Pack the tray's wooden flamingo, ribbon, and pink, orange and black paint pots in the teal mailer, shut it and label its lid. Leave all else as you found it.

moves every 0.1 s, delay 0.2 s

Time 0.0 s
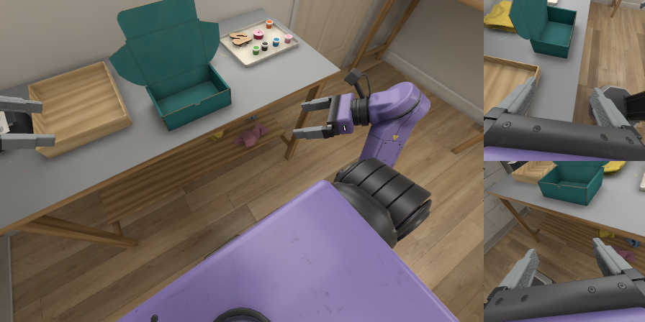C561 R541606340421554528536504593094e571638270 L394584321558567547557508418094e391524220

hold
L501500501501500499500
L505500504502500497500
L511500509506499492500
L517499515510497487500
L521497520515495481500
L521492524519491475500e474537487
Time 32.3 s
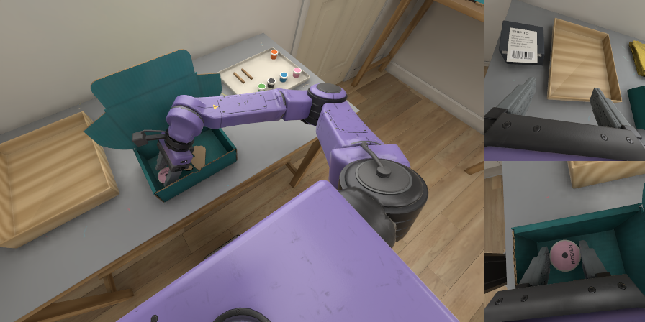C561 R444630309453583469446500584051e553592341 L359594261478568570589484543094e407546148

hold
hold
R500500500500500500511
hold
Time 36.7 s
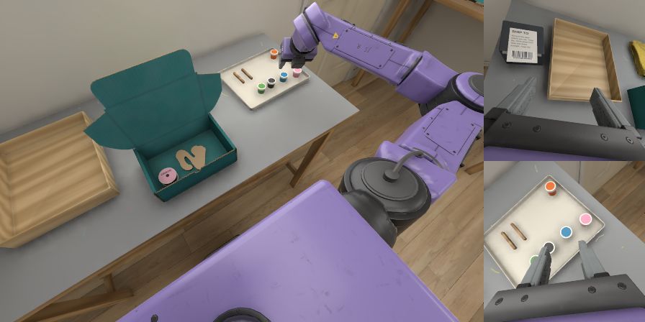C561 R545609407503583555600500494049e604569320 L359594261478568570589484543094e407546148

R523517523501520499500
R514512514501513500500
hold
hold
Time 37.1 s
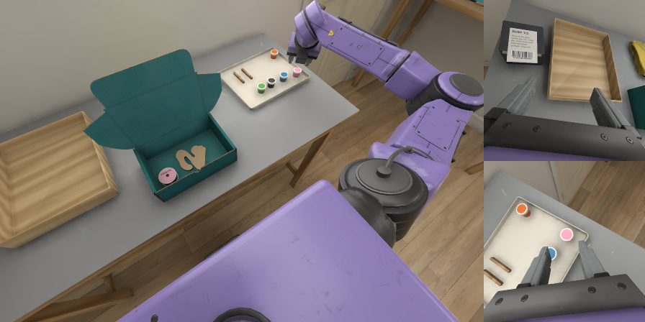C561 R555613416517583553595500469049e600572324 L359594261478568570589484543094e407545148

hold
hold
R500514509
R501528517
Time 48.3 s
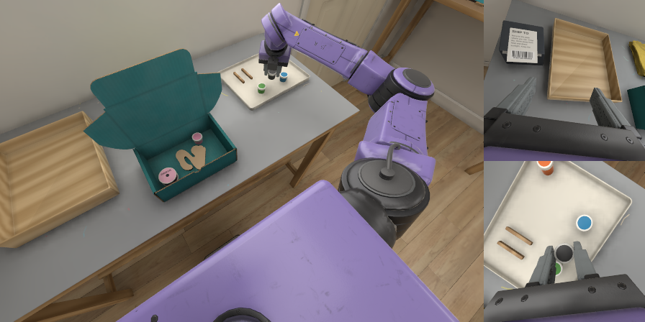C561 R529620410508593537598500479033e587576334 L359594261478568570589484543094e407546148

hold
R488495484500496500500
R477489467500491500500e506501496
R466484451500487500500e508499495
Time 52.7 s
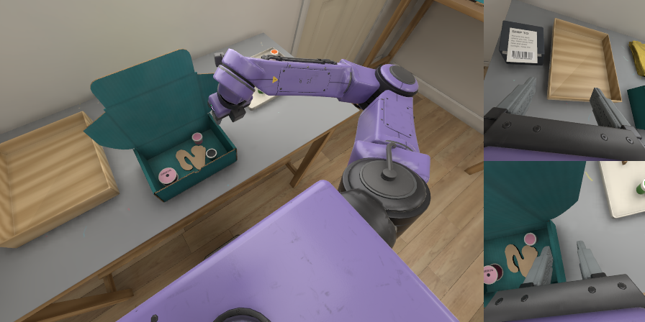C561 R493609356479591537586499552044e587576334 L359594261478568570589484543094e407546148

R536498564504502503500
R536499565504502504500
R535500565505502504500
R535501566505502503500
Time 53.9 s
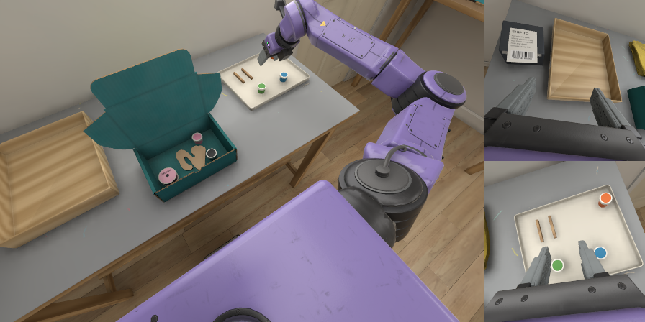C561 R528609420474582551589500546049e595574328 L359594261478568570589484543094e407545148

R528508562505502502500
R522513557505502502500
R514515544504502502500
R507511526
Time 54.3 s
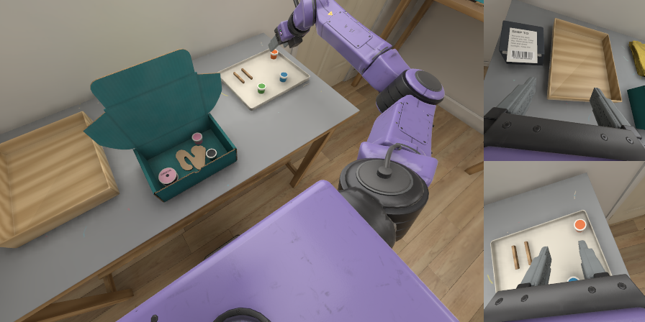C561 R537610438473579555590500544049e587577334 L359594261478568570589484543094e407545148

R501505511
hold
hold
R499500500
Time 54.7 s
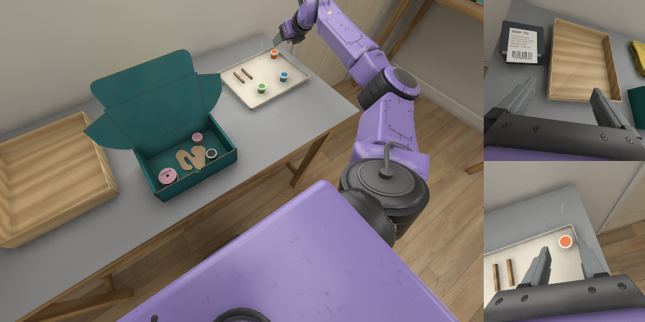C561 R540614447472577558590500543049e582578336 L359594261478568570589484543094e407545148

R499503501
R496514508
R492526515
R489534520
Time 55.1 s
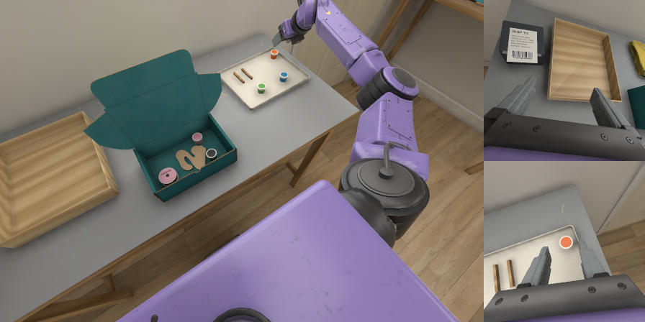C561 R539614447473577558590500543049e581579337 L359594261478568570589484543094e407545148

R488535520
R491528517
R493520513
R496511508
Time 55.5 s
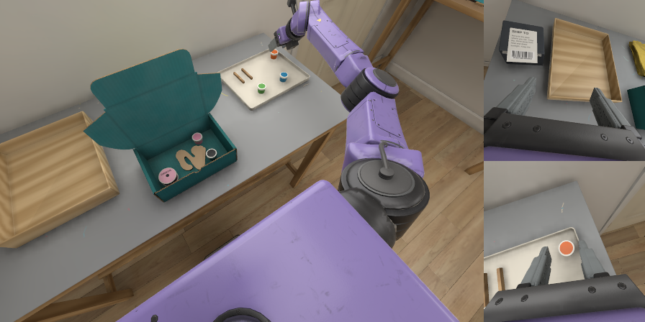C561 R536626454472577558590500543049e570582340 L359594261478568570589484543094e407545148

hold
R500502501
hold
R501500500501500500482
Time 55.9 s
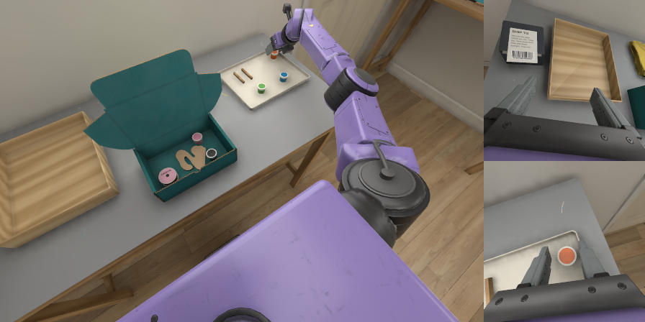C561 R535629456472577558590500543049e565582342 L359594261478568570589484543094e407545148

hold
hold
hold
R500498499
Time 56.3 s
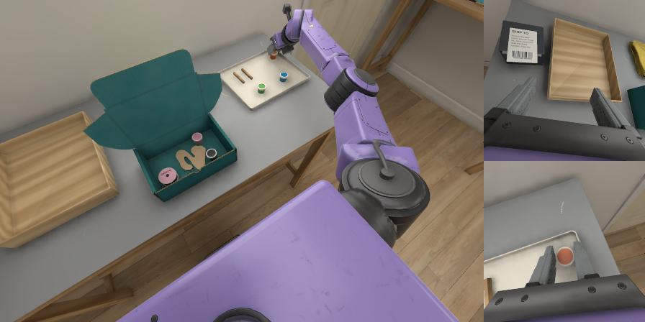C561 R535629456472576558590500543033e566582342 L359594261478568570589484543094e407545148

R500489498
R501479497
R502470497
R502468496e509492500
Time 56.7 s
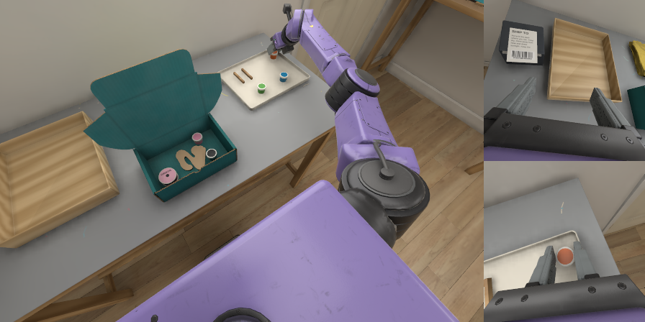C561 R535627456472576558590500543033e567582341 L359594261478568570589484543094e407545148

R501476497
hold
hold
hold
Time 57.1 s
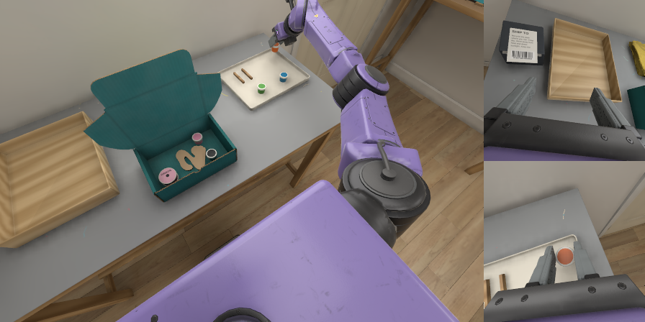C561 R536618455472576558590500543033e570580341 L359594261478568570589484543094e407546148

hold
R491493482500498500500
R482486463500496500500
R474481445500494500500
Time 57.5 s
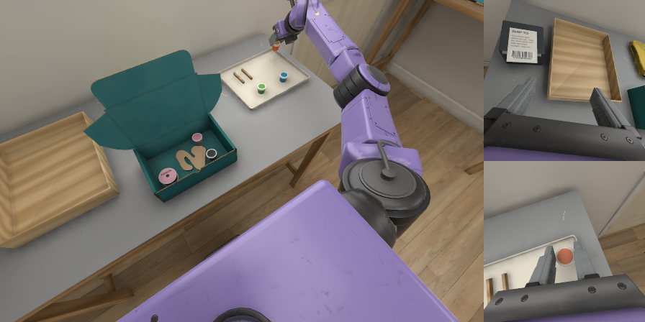C561 R535618454472576558590500543033e571580340 L359594261478568570589484543094e407545148

R472480436499493500500
R471480433499492500500
R471480433499492500500
R473480433499493500500
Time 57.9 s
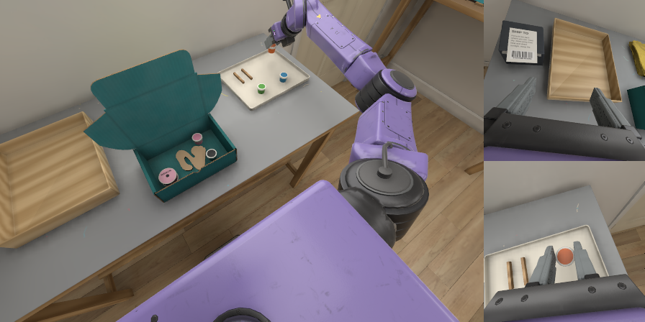C561 R528612438469576557588499548033e587578333 L359594261478568570589484543094e407546148

R474481432499494500500
R476481431499494500500
R476481431499494501500
R476482431499495501500
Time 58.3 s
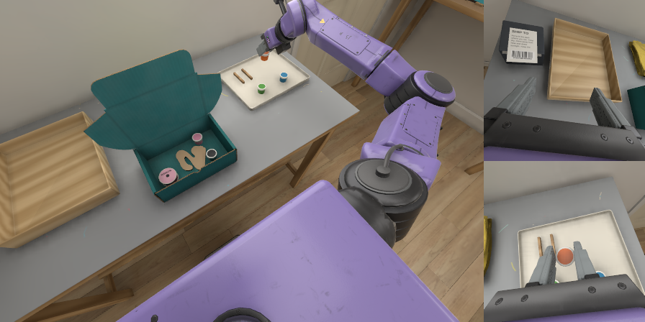C561 R519605417465576555584499554033e597573326 L359594261478568570589484543094e407546148

R476483432499495500500
R474484432499495500500
R472485433499495500500
R469487434499495500500
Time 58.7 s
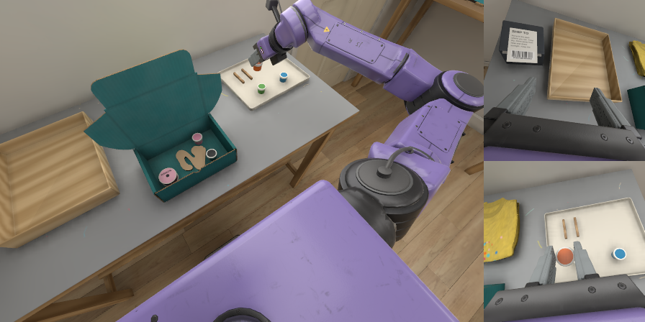C561 R511599395462576552581500559033e603569321 L359594261478568570589484543094e407546148

R465489435499495500500
R460491438500494500500
R455494441500494500500e475512524
R450498445500494500500
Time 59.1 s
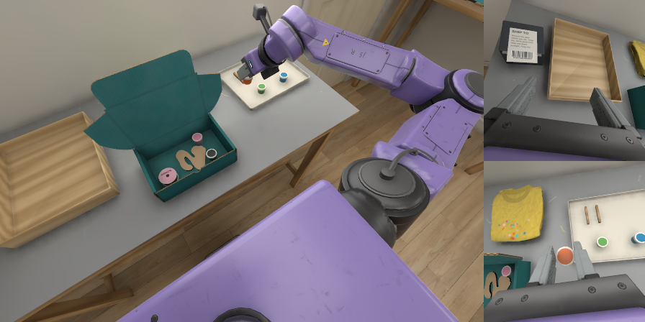C561 R501595373459577550577500563033e601569323 L359594261478568570589484543094e407545148

R446503449499494500500
R443507453499494500500
R442511456500495500500
R442516458500495500500
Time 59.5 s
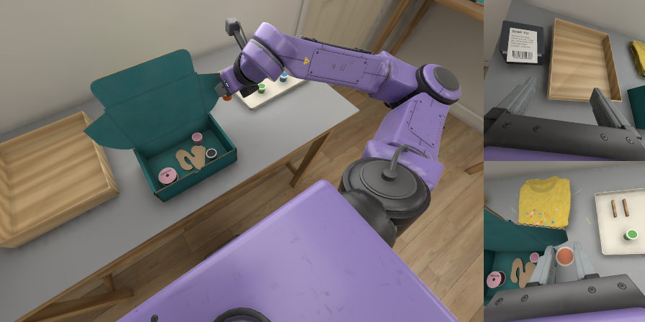C561 R484594355456577547573500568033e587574334 L359594261478568570589484543094e407545148

R442519460e432513523
R442523461500497501500
R443527462500497501500
R445531463
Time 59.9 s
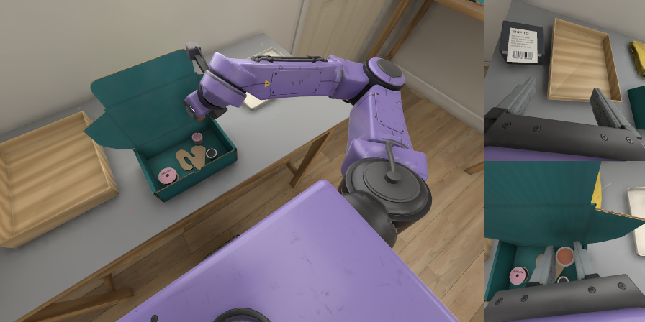C561 R463601340454577545569500572033e566577342 L359594261478568570589484543094e407545148

R449534465500498500500
R456538469
R463541475
R475542483500499501500e476525492
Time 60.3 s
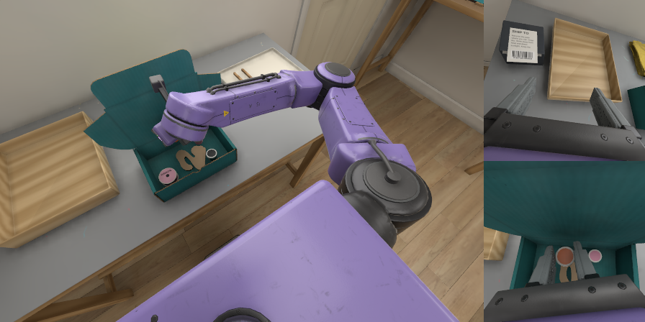C561 R446612329453577544568500573033e545582343 L359594261478568570589484543094e407545148

R486541491
R495535496
R499527499
R500516500
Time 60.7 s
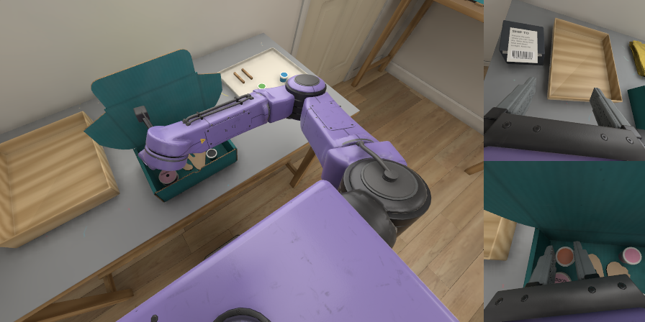C561 R439625325453576544567500574033e538589341 L359594261478568570589484543094e407545148

hold
hold
hold
hold
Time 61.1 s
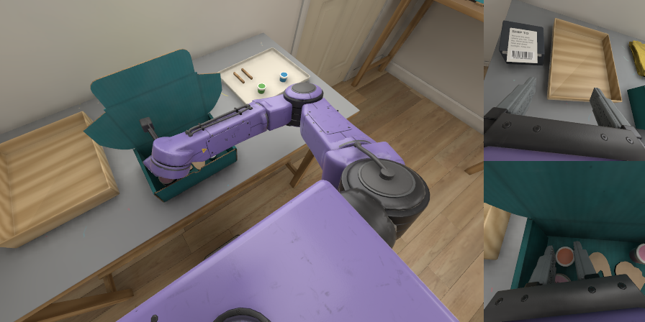C561 R439629324452576543567500574033e539591340 L359594261478568570589484543094e407545148

R501500500500500500511
hold
hold
R500500500
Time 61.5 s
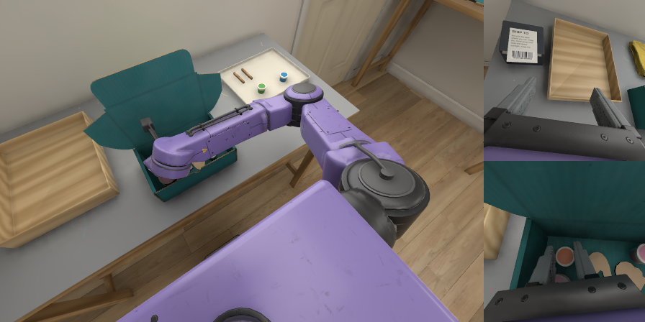C561 R439629325452576543567500574044e539591340 L359594261478568570589484543094e407546148

R500491500
R500477500
R506464501499497499500
R516459503498492498500
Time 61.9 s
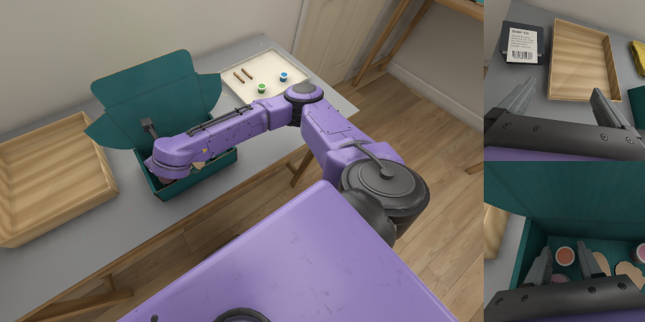C561 R439628325452576543567500574044e539590341 L359594261478568570589484543094e407545148

R531459506498486496500
R546462510497481495500e560486505
R557466511497479495500
R563469512497478494500
